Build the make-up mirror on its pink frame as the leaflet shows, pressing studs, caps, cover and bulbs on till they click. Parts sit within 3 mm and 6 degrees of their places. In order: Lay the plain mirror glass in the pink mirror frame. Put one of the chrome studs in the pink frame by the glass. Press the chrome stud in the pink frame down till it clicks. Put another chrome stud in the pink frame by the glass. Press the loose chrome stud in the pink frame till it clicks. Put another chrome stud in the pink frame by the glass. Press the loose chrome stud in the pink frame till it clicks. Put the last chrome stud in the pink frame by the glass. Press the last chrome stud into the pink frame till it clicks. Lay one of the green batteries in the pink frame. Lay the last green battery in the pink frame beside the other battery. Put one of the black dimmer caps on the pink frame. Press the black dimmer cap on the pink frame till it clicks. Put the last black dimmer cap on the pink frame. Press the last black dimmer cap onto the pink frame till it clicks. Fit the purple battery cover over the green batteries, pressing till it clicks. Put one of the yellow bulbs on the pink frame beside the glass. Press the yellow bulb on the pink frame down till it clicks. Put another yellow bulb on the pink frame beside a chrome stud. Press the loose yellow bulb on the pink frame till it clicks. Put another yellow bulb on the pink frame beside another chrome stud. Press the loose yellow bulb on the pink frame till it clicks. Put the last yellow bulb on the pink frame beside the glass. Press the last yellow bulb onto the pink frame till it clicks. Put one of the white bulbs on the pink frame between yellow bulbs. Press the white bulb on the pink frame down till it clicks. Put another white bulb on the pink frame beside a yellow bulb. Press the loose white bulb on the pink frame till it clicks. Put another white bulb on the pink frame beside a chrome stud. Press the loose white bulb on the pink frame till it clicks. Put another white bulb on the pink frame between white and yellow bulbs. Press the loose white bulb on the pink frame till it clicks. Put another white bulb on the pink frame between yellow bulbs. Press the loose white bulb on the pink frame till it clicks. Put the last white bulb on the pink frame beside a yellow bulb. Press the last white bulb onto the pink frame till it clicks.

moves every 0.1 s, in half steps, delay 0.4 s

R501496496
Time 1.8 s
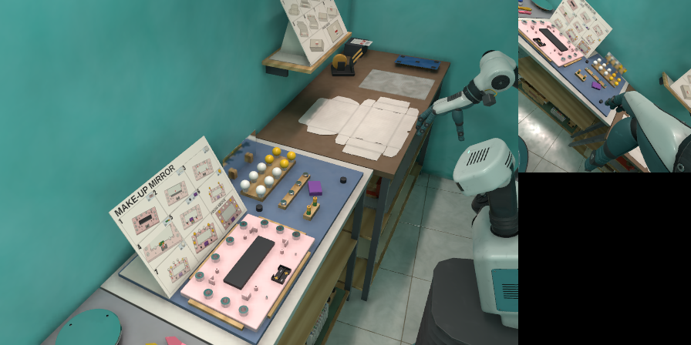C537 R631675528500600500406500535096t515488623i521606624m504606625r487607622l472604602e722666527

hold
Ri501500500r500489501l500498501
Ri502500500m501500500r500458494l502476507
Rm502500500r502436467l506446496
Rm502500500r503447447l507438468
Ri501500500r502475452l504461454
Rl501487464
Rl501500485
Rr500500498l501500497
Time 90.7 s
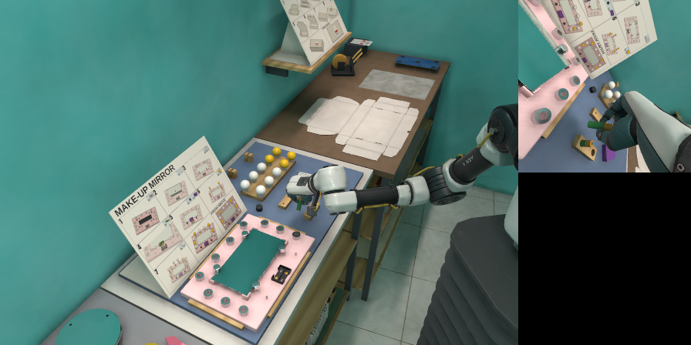C537 R527727514510592537412491547001t515536624i516559625m506544565r490541558l479540552e623689485

R487506427468494521500r500502499
R486506428470494521500
R486510428468494523500
R486512430468496523500
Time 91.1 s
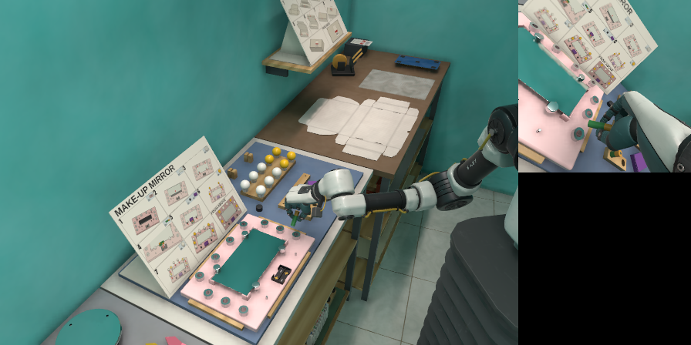C537 R522728497494599515412487546001t515536624i516559625m507545563r490542557l478541551e627691482

R486514432468496523500
R485516434468494523500
R487520437468494521500
R488522441468496521500
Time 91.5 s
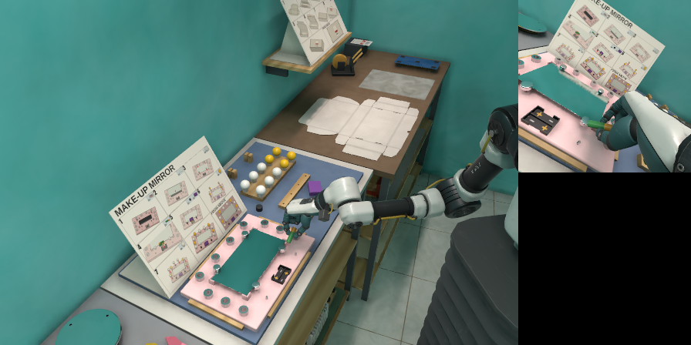C537 R519730482478597491413484546001t515536624i516559625m507545563r490543556l478541551e631694478

R487526445470496521500
R490524454474498518500
R494518464479498515500
R496512475486498510500
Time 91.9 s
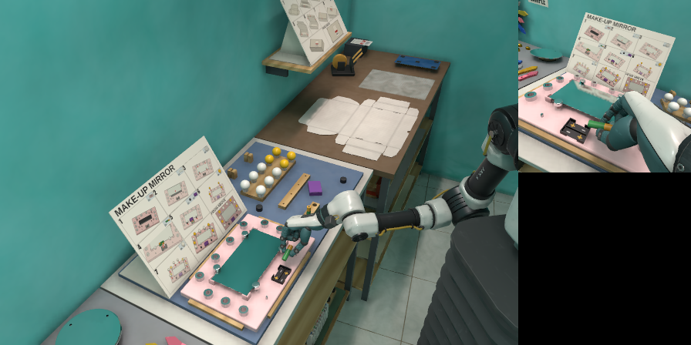C537 R515734467464588469414481547001t515536624i516559625m507545563r490543556l478541551e634697471

R500506488493500505500
R499498496498500502500
hold
hold
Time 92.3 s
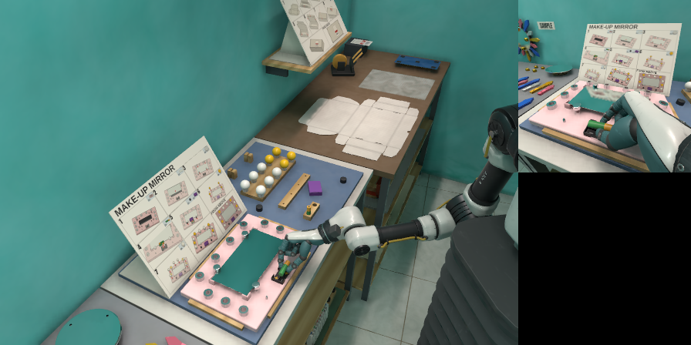C537 R513739458455576454415479549001t515536624i516559625m507545563r490543556l478541551e635699465

R500498498500500500500
R500502498495502503500
R500506498493504505500
R500508498
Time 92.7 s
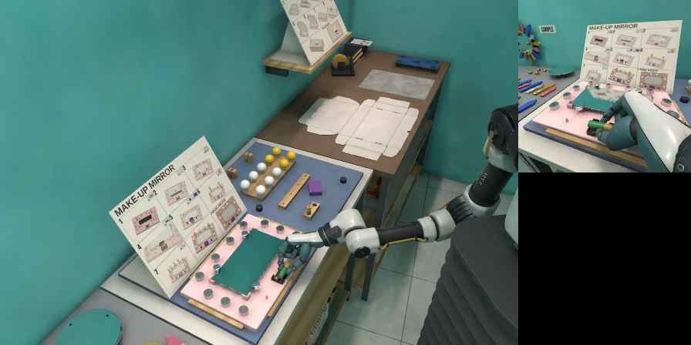C537 R513739457454575452415479549001t515536624i516559625m507545563r490543556l478541551e635699464

R500506498498502502500
R500506498
R500506498
R500506498
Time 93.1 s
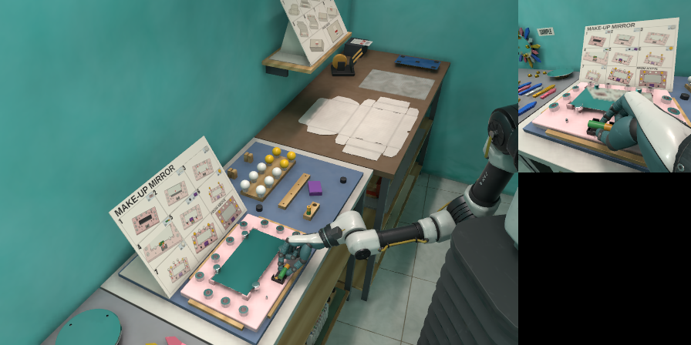C537 R513740457452572451417479551001t515536624i516559625m507545563r490543556l478541551e635699464

R500506498
hold
R500502498t501514495i503485494
hold
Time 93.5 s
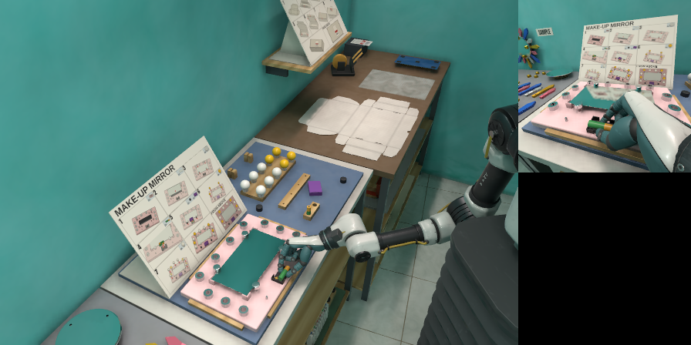C537 R513742457451572450417479552001t515536624i516559625m507545563r490543556l478541551e635699463

hold
R500500498500498500500t500507498i500492498
Rt499500500i499500500
Rt500498500i499502500
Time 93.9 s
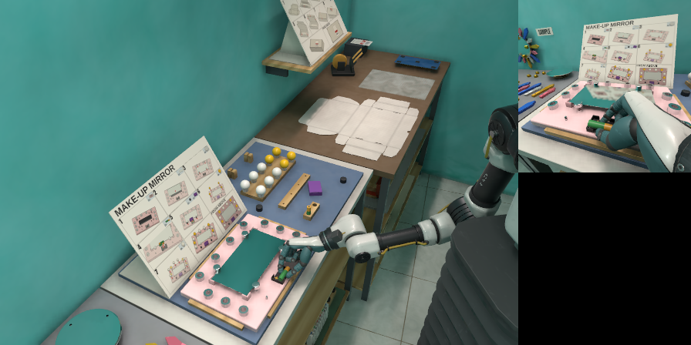C537 R513743457451572450417479552001t516536624i516559625m507545563r490543556l478541551e635699463

R498498498502500498500t500496500i500503500
R498488498505500493500
R497476495508502487500
R495468495514502480500t499498500i500501500m500500502r500499502l500499501
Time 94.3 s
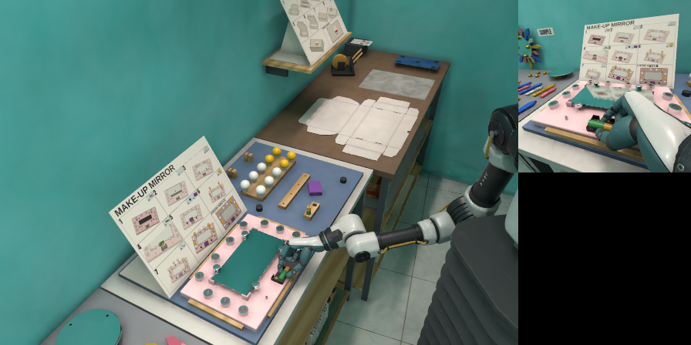C537 R513743457451571450417479551002t516535624i515560626m507545562r490543556l478541551e635699463

R495470493516502477500t499504501i500494500m500499512r500497510l501498509
R495476495516502477500t499504501
R497486495514502476500
R497494495513502482500t500506500i501493500l500500502
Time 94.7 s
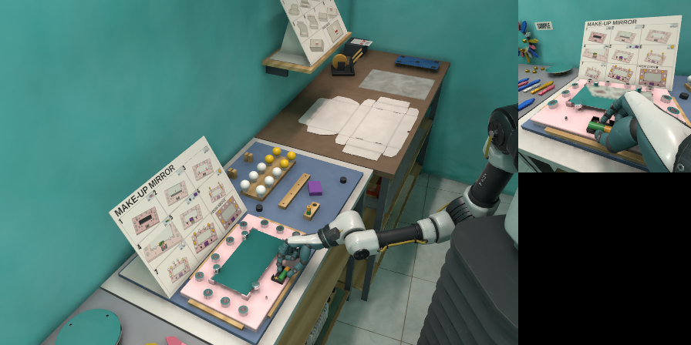C537 R513740457456577454416482551007t516532624i516563626m507545562r490543556l478541551e634699463

R499500496510500488500t500506500i501494500
R500504498505500493500t500506499i501494499
R500508498i501494498
R501510496t501513495i502486495m500500498r500500499l500500498
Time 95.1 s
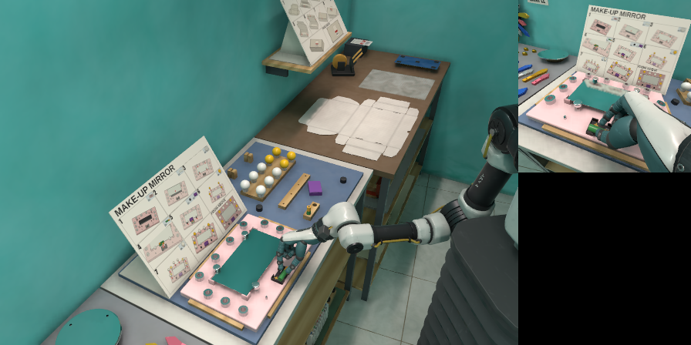C537 R512737457469588463414491551000t515535625i516557626m507544574r490540566l479539560e629700460

R501510496t500505498i501494498m500500497r500500497l501500497
R501514496t501508497i502491497
R503518496m500500497r500500497l500501498
R503522496r500501498
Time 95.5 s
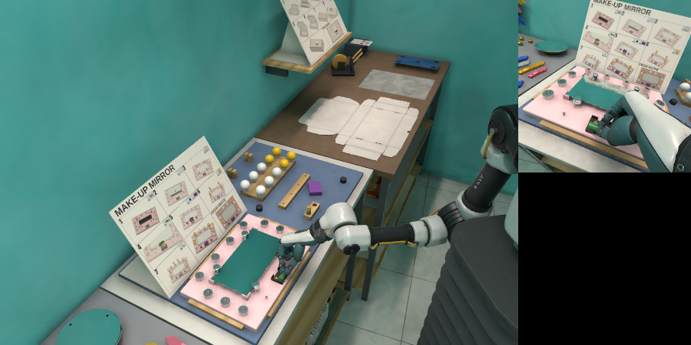C537 R512739457473590466414493551000t515540625i517552626m507544574r490540566l479539560e627700458

R503524496r500501499
R503522496
hold
hold
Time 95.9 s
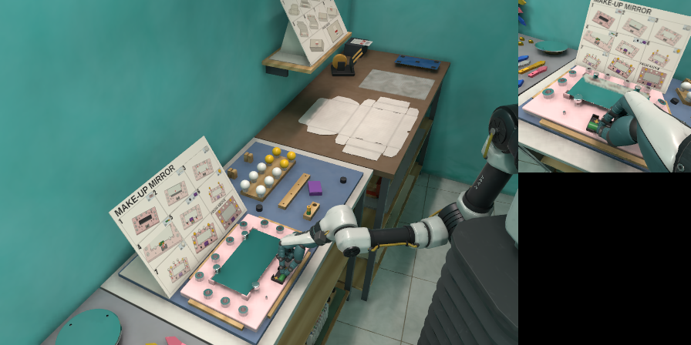C537 R512740456472590466414492551000t516541624i518551626m507544571r490540562l479540556e627700457

R503498496
R504478499501502496500t500506499i500494498
R512470512498512500500t500502499i500499499m500500501r500500501l500500501
R521470530497522506500t500493500i499508500m500500502r500500502
R534482549495530507500t500487500i498515500m500500503l500500502
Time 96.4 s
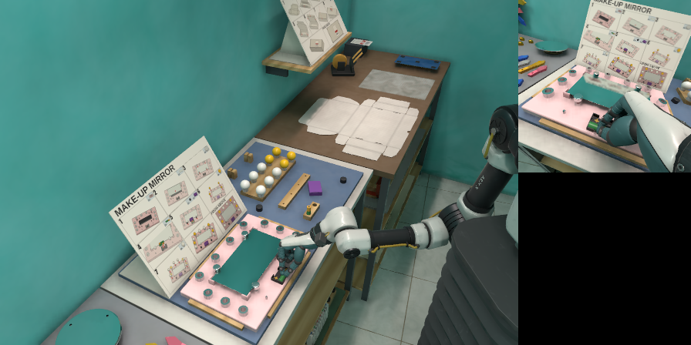C537 R512741456472590466414492551000t516541624i518551626m507544570r490541562l478540556e627700457

R539488558495534507500m500500503r500500502
R540492562495536507500r500500502
R541496564492536509500
R541496566492536509500m500500501r500499501l501499501
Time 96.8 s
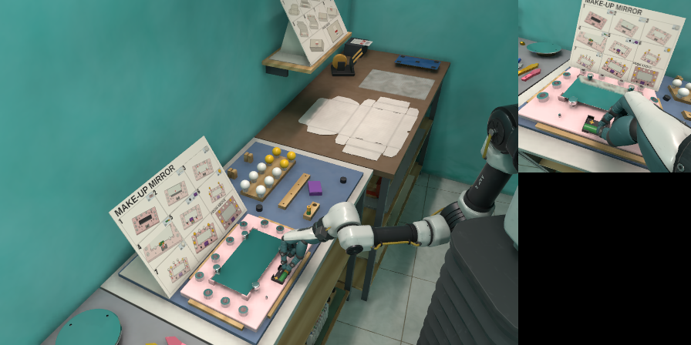C537 R514737459469589467419493558000t515540624i517553626m507544571r490541563l478540557e630700459

R541496566494536509500r500499501
R541496566495538507500
R541496566495538507500
R541496566494536509500
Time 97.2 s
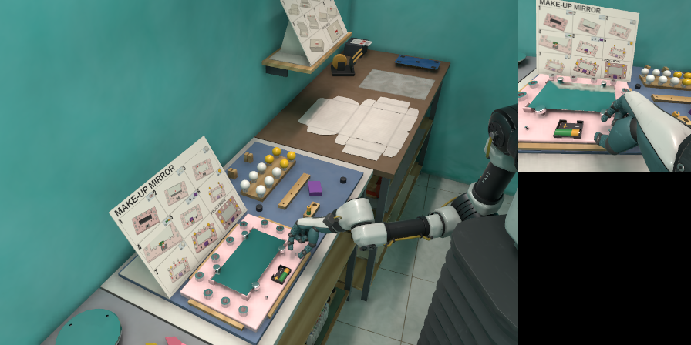C537 R522735473456586473436492576012t515528624i515566626m507544574r490541565l478540558e640698467

R541498566494536509500
R539500566494536509500
R535502567494538509500
R531504566494538511500
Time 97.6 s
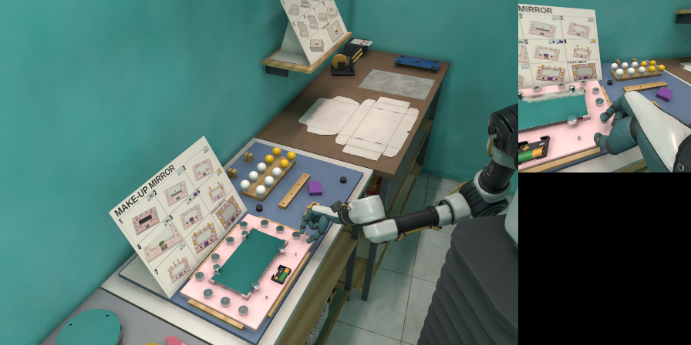C537 R531735488445582482459492591013t515527625i515566626m507544574r490540566l479539559e647693477

R527504568494536511500
R515508566494534509500
R506510560496532509500
R498510546497526508500
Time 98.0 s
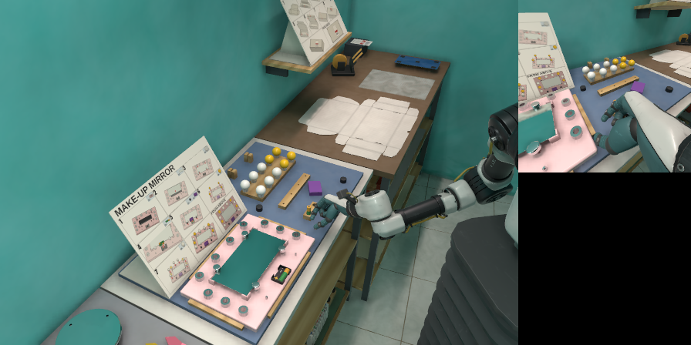C537 R539735502437577494484495599013t515527625i515566626m507544574r490540566l479539559e652687485

R496508532497518506500
R495502515
R497500504500504500500
hold
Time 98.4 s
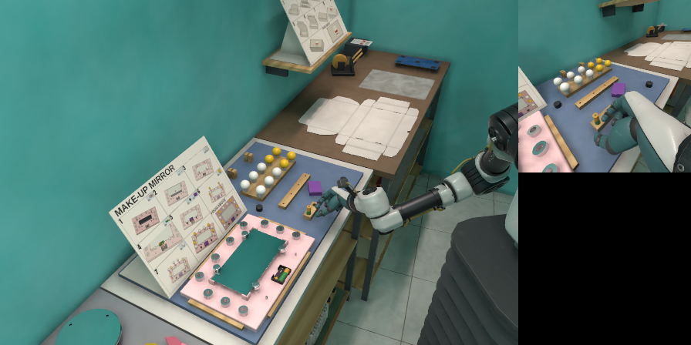C537 R543736517431572507509498600013t515527625i515566626m507544574r490540566l479539559e651684490

hold
hold
hold
hold
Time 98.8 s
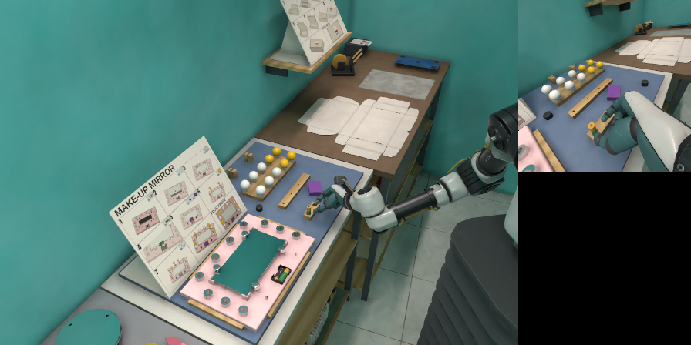C537 R542738522430571512517500598013t515527625i515566626m507544574r490540566l479539559e648685490

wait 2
R488506498500498500500
R480514500
R475518502
R477518502
R484514501
R488508498
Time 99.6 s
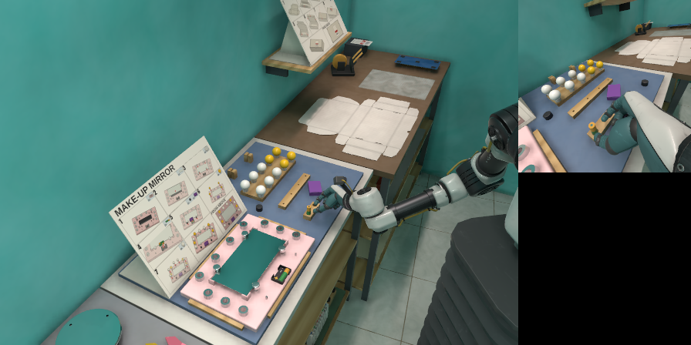C537 R541738522430571512517500599013t515527625i515566626m507544574r490540566l479539559e647686489

R492502499
Rt499506500i500494500
hold
R500498498t500505500i501494500
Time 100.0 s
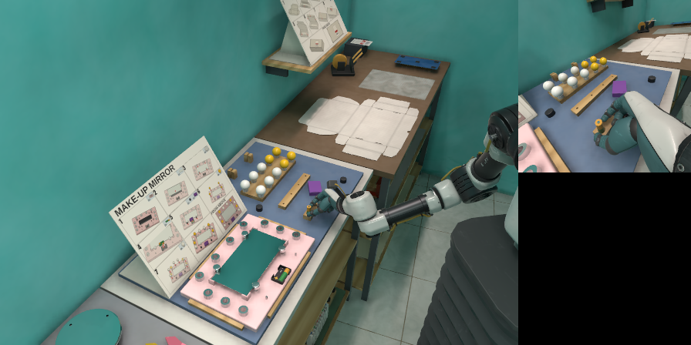C537 R537743523430571512517500599013t515527625i515566626m507544574r490540566l479539559e643689486

R500498498500502500500t500505500i501493500
Rt501505500i501494500
Rt500501499i500498499
Rt501506498i501493497m500500499r500500499
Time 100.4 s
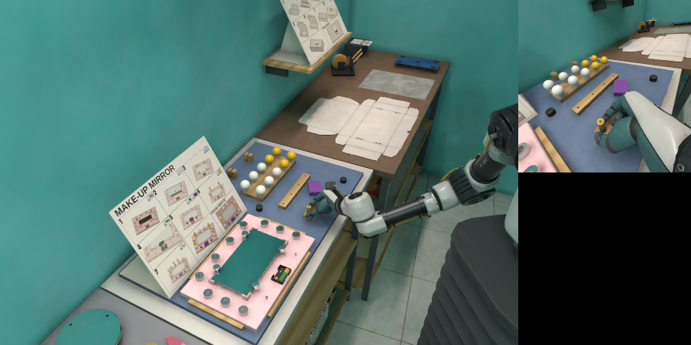C537 R536743523430571512517500599007t515531625i515562626m507544574r490540566l479539559e642689485

Rt501512496i502487495m500500497r500500497l500500498
R498486498t502516495i503484494
R498464498m500500497r500500497l501500497
R495452493503496494500t502516494m500500497r500500497
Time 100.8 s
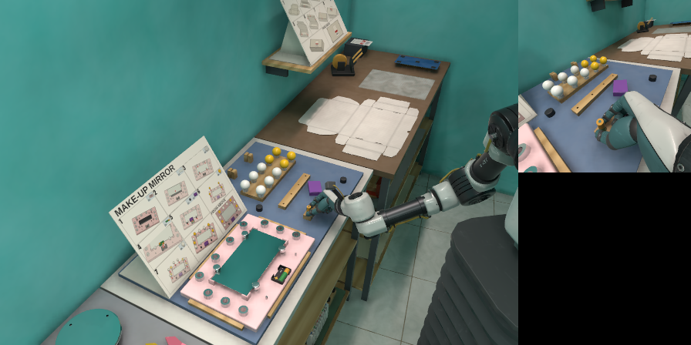C537 R536743523430571512518500598003t515534625i516559627m507544574r490540566l479539559e642689485

R489454482507490485500m500500497r500500497l501501498
R481464470508486477500t502515495m500500497r500500497l500500498
R474472463509482471500i501484494m500500497r500500497l500500498
R471482456510480467500
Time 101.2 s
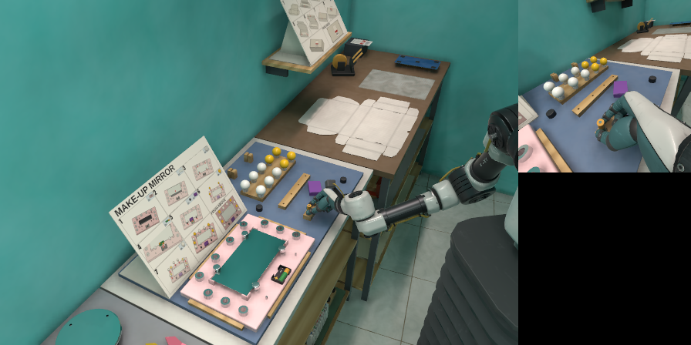C537 R536742523430571512518500598001t515534624i517558625m507544572r490540563l479539557e642689486

R470486454510478467500m500500497r500501497l500501498
R470488454510478467500
R472490454510478467500
R472490452508478465500m500501497r499501499l500501499
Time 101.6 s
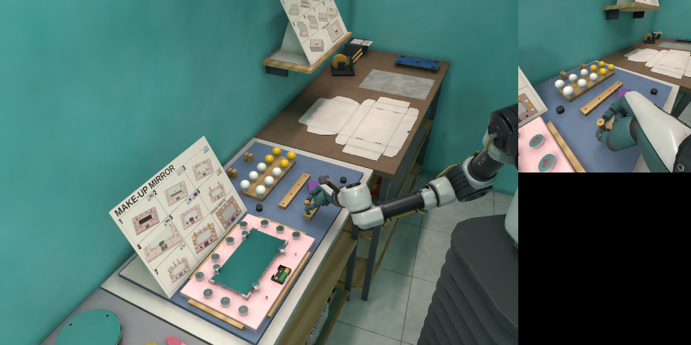C537 R533733518440580510508493599001t515535624i517558625m507544568r490540560l479540554e640689487

R472490452508478465500
R472492452508478467500
R474494453508478467500r500502499l500501499
R476494453508478467500
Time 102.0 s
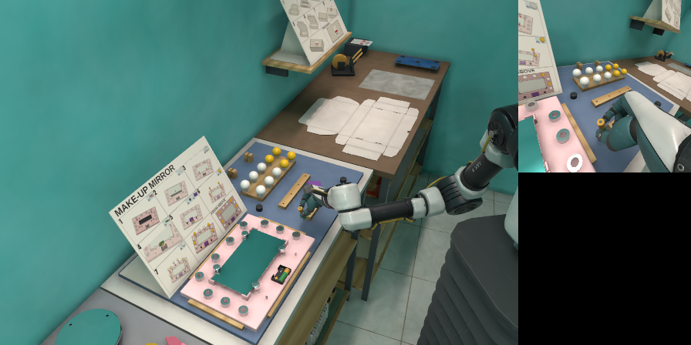C537 R528732508459591508490487599001t515535624i516558625m507544565r490541557l479541552e631693478

R476494451508478467500
R476496451508478467500
R477498449508478467500
R477498449508478469500
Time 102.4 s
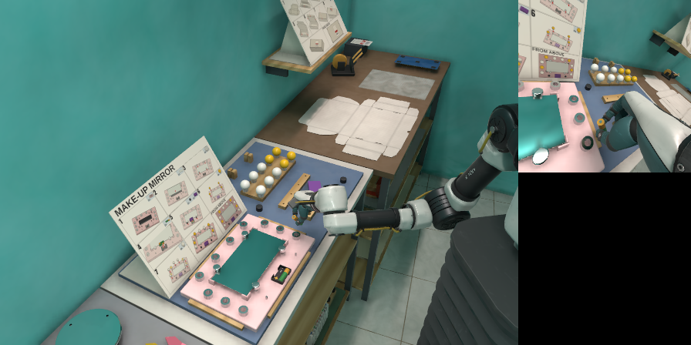C537 R523731499482598508471486595002t515535624i516558625m507545563r490542557l478542552e619697468

R477500449506478468500
R479500449506478467500
R480500450506476467500
R482500450506476468500
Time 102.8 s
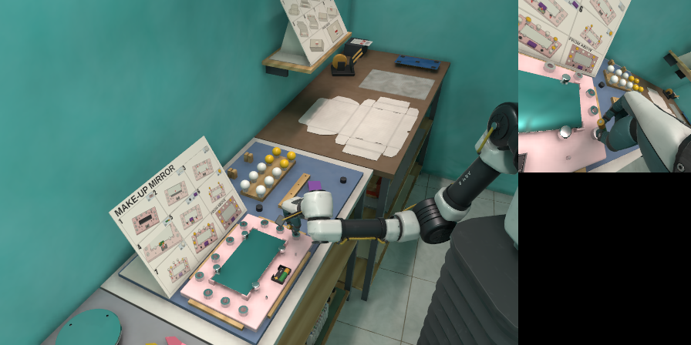C537 R519731489504599513454491588002t515535624i516558625m507545562r490543556l478542551e608697456

R482502452506476468500
R480506452506476468500
R480508452506476468500
R480510452505476470500
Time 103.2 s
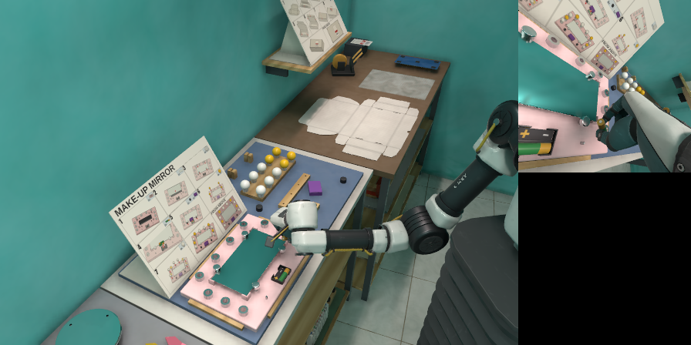C537 R515731479525595519439500579002t515535624i516558625m507545562r490543556l478542551e598694446

R482512454505476470500
R484514454505476470500
R485516457505476470500
R489516461503478472500
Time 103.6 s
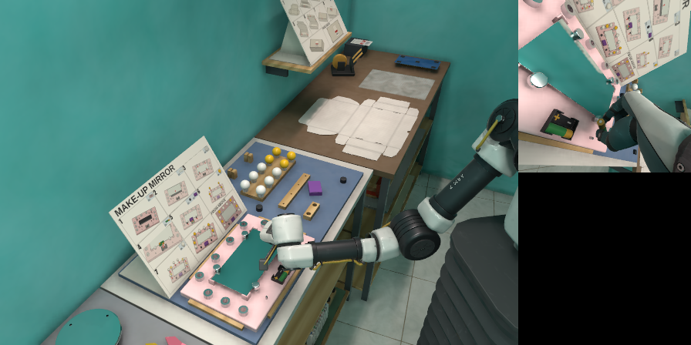C537 R511733469542586529427513567002t515535624i516558625m507545562r490543556l478542551e588689438

R491516468502480476500
R494512479501484482500
hold
R501498496500498498500
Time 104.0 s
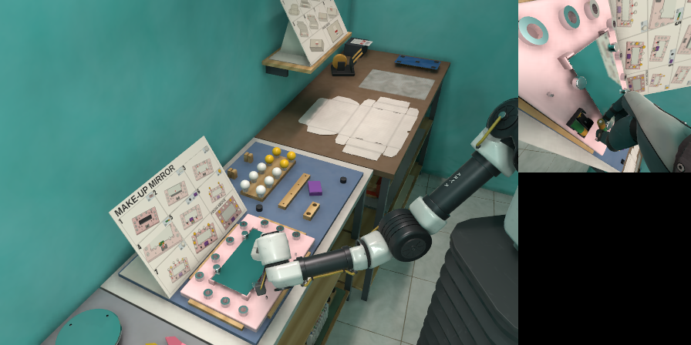C537 R507736461554574541421528555002t515535624i516558625m507545562r490543556l478542551e579681431

R504496499
hold
hold
hold
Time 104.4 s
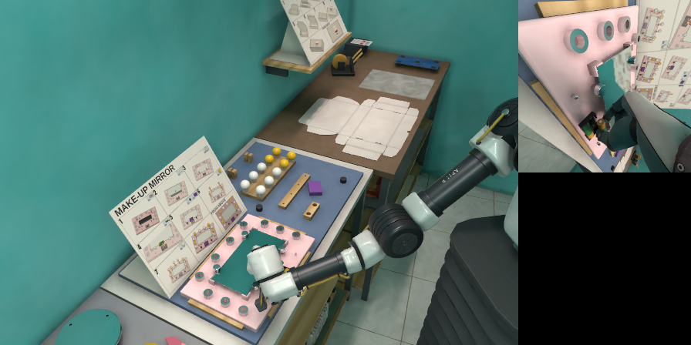C537 R506739457559566548420538546002t515535624i516558625m507545562r490543556l478542551e573675428

hold
R504496499
R506496501
hold
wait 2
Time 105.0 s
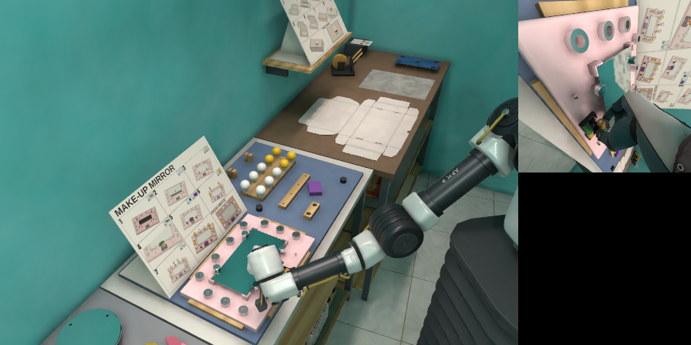C537 R506738457559566548420538547002t515535624i516558625m507545562r490543556l478542551e573675428

hold
R501498494502500500500
R503502494504502499500
R503504494
R503504496
R500504498
